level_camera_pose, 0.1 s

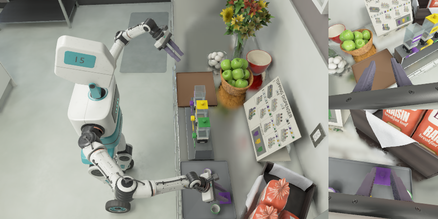R 254 1308 452, 66 75 0, 0 0 -100, 40. L 53 1042 1204, 67 69 -27, -37 0 -93, 45. Base. Camera 2283, -3 79 61, 100 4 0
R564827363566575500500500400040 L513761551567569473463500407045 B500500500

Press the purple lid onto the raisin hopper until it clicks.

R565832363
